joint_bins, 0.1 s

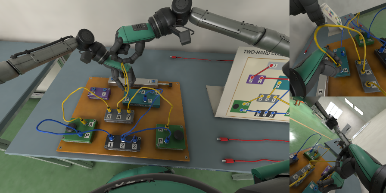R joints 84 50 -78 103 133 -50 -58, 447 -8 1052, -2 45 -89, -4 89 45, 0, tips 17 39 107, 19 52 107, 7 45 63, -10 43 56, -22 42 51. L joints 80 27 -85 76 119 -68 -47, 463 -10 910, -31 -4 -95, 2 100 -5, 4, tips 15 -37 124, 24 -54 125, 6 -58 125, -10 -40 62, -21 -39 55. Torso joints 271. Base. Head -11 49. Camera 117 -15 1315, 57 -13 -81, -20 -98 2

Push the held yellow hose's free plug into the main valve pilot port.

126 125 128 123 127 127 125 0 128 128 128 128 128 128 128 128 128 128 128 128 128 128 128 126 127 129 125 128 128 125 0 128 126 127 128 129 128 128 129 128 128 128 127 128 128 127 128 128 128 128 128 128
